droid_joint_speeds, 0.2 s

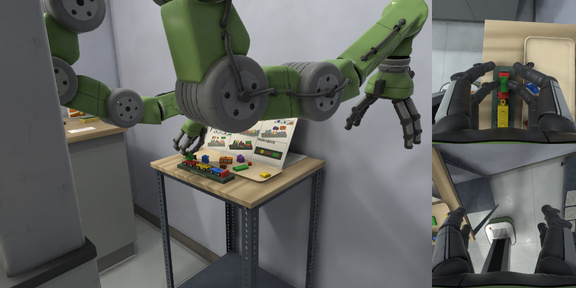R joints 13 12 62 46 126 149 -150, 592 -288 205, 14 9 -99, -19 -97 -12, 126, tips 18 -74 147, 18 74 147, -18 74 147, -18 -74 147. L joints -1 -26 78 46 107 121 -43, 465 319 70, -1 52 -86, 100 2 0, 30, tips 18 23 147, 18 -23 147, -18 -13 144, -18 13 143. Torso joints 773. Base. Camera -179 -492 389, 67 68 -28, 70 -71 -4

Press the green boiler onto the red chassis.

[0.00, -0.01, 0.01, 0.00, 0.00, 0.00, 0.00, 0.00, 0.000, 0.000, 0.000, 0.000, 0.000, 0.000, 0.000, 0.000, 0.000, 0.000, 0.000, 0.000, 0.00, 0.01, -0.04, 0.01, 0.03, -0.04, 0.04, 0.77, 0.000, 0.000, 0.000, 0.000, 0.000, 0.000, 0.000, 0.000, 0.000, 0.000, 0.000, 0.000, 0.000, 0.000, 0.000, 0.00]
